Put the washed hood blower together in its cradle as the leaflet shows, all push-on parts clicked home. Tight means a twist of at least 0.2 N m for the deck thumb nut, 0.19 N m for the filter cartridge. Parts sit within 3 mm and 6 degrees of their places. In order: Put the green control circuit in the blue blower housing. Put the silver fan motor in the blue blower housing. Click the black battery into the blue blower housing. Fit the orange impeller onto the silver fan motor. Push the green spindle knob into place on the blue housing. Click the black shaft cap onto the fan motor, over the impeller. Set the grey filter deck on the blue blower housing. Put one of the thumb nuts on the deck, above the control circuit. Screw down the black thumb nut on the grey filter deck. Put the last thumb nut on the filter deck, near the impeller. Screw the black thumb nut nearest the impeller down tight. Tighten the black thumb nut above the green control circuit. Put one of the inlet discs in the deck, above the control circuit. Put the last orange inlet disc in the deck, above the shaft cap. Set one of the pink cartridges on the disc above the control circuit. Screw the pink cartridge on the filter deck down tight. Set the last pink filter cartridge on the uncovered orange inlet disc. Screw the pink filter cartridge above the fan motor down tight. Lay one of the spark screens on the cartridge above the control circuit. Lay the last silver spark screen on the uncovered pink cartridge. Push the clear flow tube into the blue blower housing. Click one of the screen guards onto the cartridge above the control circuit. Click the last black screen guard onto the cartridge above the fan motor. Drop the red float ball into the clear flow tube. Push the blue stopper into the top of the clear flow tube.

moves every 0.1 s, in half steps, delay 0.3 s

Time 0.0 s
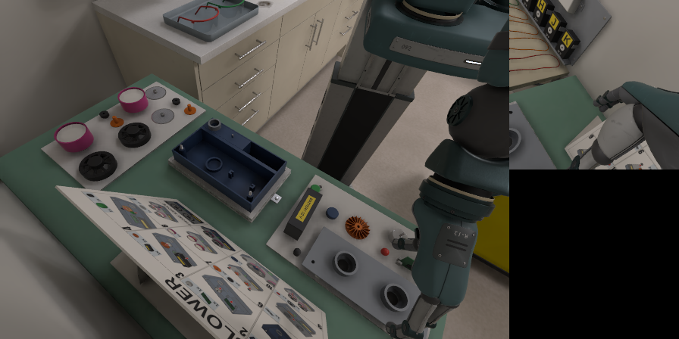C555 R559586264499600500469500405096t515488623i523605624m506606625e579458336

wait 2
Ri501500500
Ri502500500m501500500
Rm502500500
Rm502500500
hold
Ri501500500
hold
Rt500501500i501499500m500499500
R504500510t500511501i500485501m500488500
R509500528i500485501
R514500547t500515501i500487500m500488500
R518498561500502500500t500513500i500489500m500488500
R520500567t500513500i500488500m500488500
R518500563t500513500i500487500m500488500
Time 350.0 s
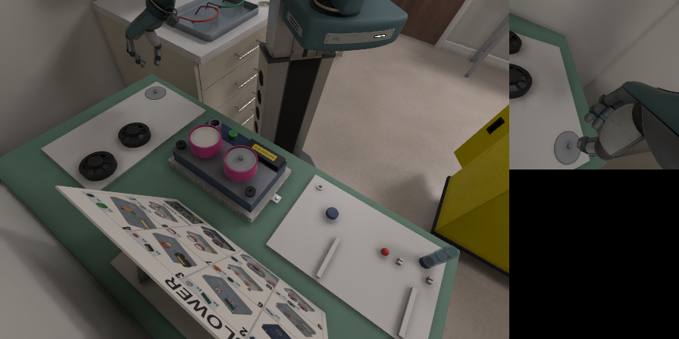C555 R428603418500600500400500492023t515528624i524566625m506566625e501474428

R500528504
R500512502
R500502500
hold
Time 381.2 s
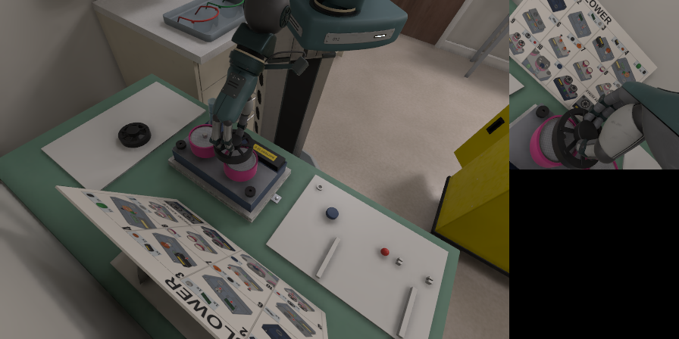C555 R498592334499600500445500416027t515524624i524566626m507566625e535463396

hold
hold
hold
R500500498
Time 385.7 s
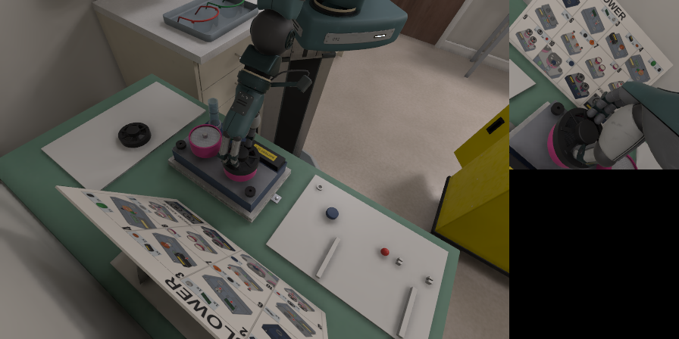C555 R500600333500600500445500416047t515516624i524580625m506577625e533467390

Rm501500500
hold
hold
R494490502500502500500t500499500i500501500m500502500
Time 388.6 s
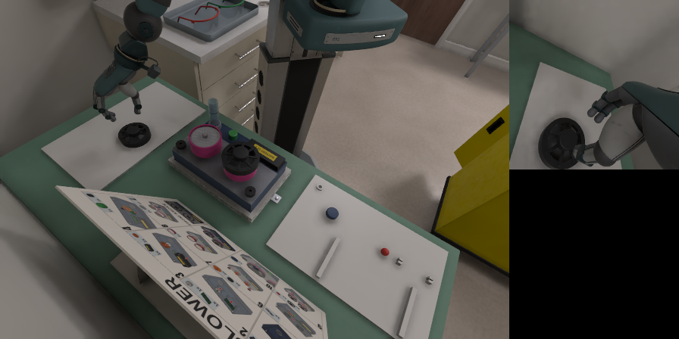C555 R421613372500600500407501462047t515516624i524578625m507578625e494489406

R502512498
R504528496
R502538496
R502540498
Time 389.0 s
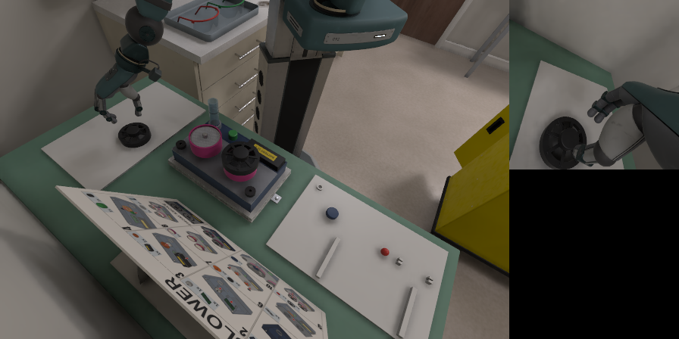C555 R421614372500600500408500462047t515516624i524578625m507578625e494489406

R502536500
R500530500
R500522500
R500514500
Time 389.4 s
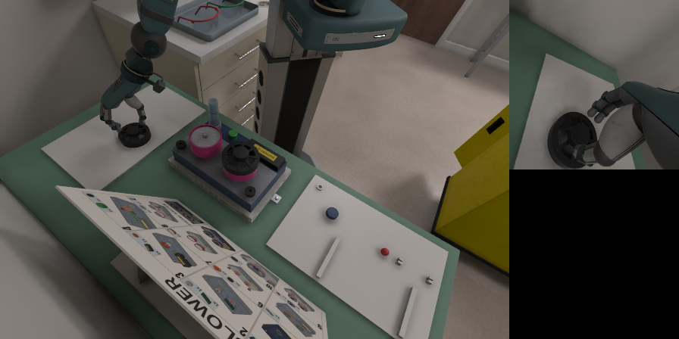C555 R422622372500600500408500462047t515516624i524578625m507578625e491494404

R502508500
hold
R500500500
hold
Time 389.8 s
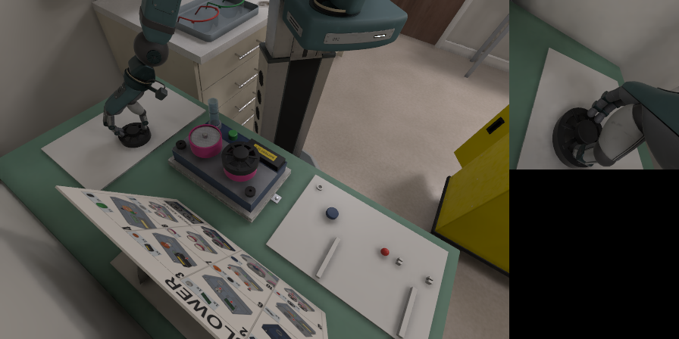C555 R422626372500600500408500462047t515516624i524578625m507578625e489498404

Rt500505500i500496500m500495500
hold
Rt500505500m500495500
Rt500504500i500496500m500495500
Rt500504500m500495500
Rt500504500i500496500m500495500
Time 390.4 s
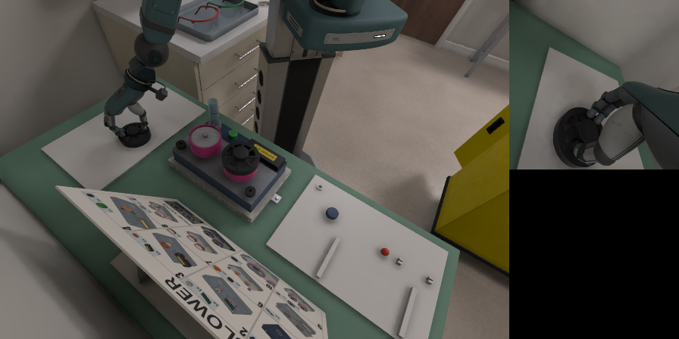C555 R422626372500600500408500462041t515519624i524575625m507575625e489498404

Rt500504500i500497501m500495500
Rt500499500i500497501m499500500
Ri500496500
Ri500494500m500501500
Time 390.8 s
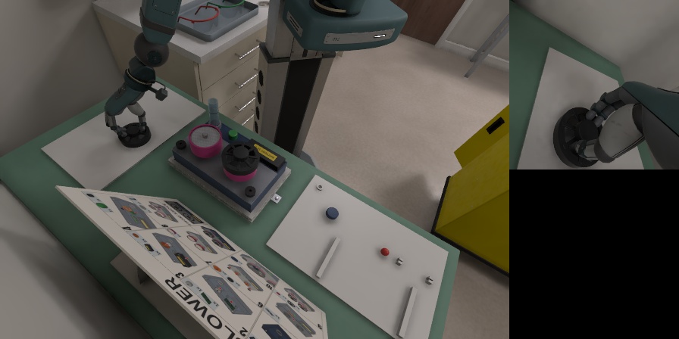C555 R422626372500600500408500462032t515523624i524571625m507570625e489498404

Rt500502500i500498500m500499500
Rt500508499i500498499m500497499
Rt501513497i499497498m500495498
Rt501514497i499494498m500494498
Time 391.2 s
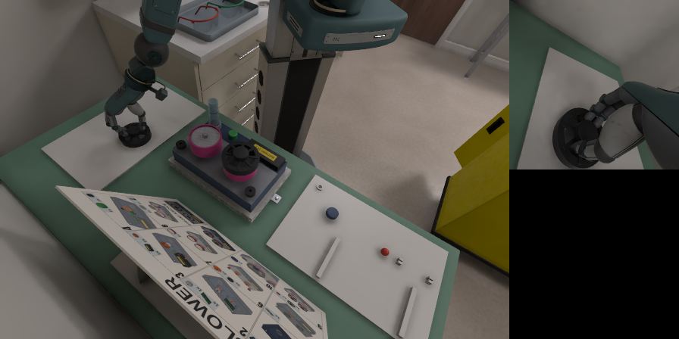C555 R422626372500600500408500462032t515521625i524567626m506570625e489498404

hold
Ri499493499
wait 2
R500482500
R500462500
R500436500
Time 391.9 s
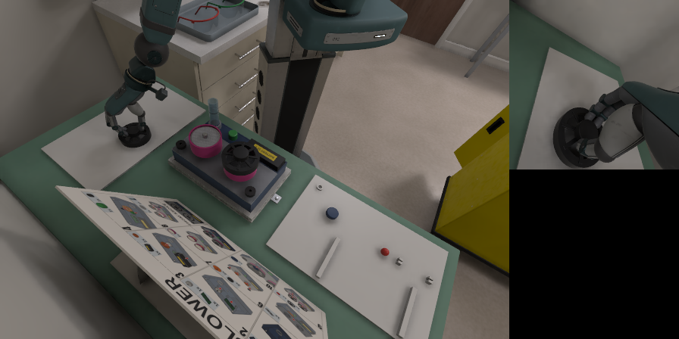C555 R422626372500600500408500462028t515525624i524567626m506568625e489498404

R502418500
R510404498500498500500
R520400493t501512497i499493498m500494498
R541408484500494500500t501513497
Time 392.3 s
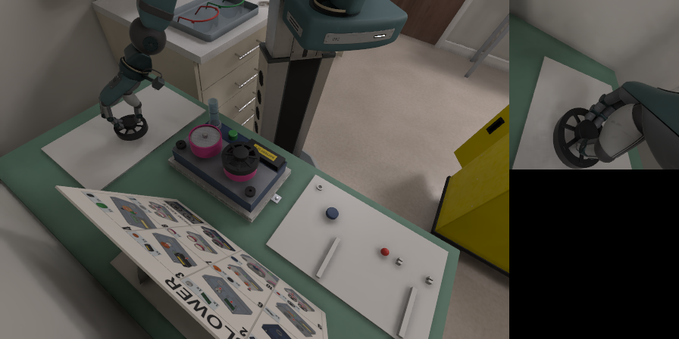C555 R422616372500600500408500462028t515525624i524567626m506568625e492493405

R561422474500490500500t502515497i499492498m500493498
R581446467500486498500t502517496i499491498m500492498
R593470463502484498500
R600488460500482498500
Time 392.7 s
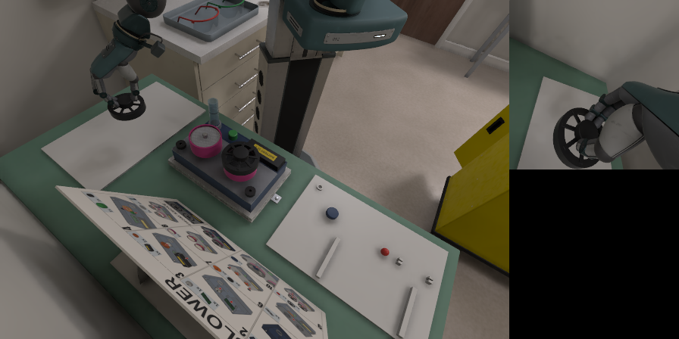C555 R430594369499600500409499458028t515525624i524567625m506568625e507474408

R602498458500482498500
R604500458500482498500
R602500458500480498500
R598502458500480498500
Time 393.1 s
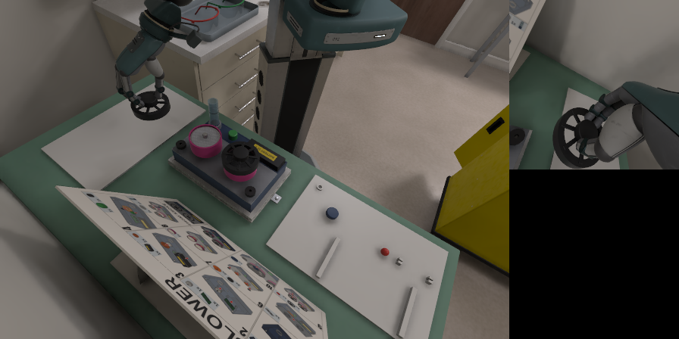C555 R451590361499600500415500447027t515525624i524567626m506568625e518467407

R588504461500482498500
R571510469500484498500
R553518476500488500500
R531526487
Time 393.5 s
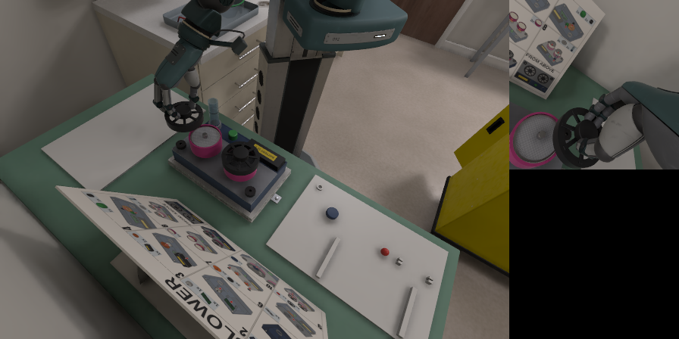C555 R469590354500600501423500436027t515525624i524567626m506568625e525464405

R512526492500498498500
R504516496
hold
hold
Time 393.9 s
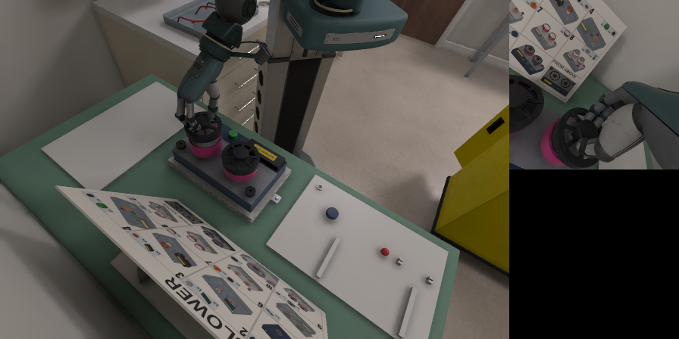C555 R478595350500600501428501431027t515525624i524567626m506568625e526465401

hold
hold
R500500498498500502500
R500502496
R500506496498500500500
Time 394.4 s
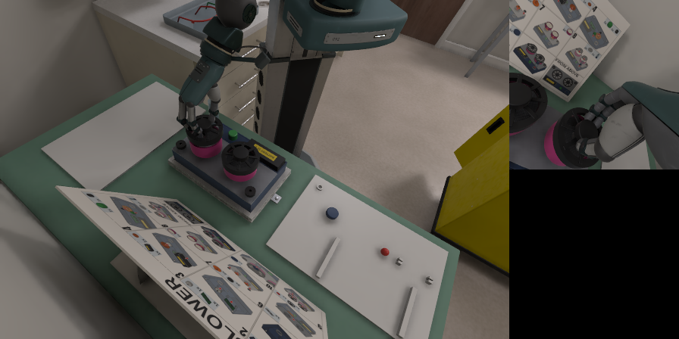C555 R478596350501600501428501431027t515525624i524567626m506568625e526465401

R500510498
R500510500
R500508500
R500508500
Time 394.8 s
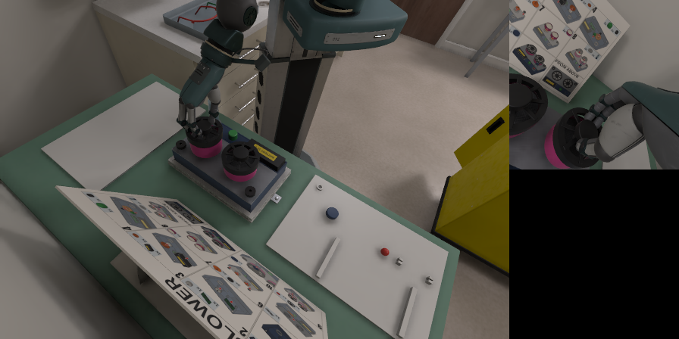C555 R478597349500600500428500431027t515525624i524567626m506568625e525466400

R500508500
hold
hold
hold
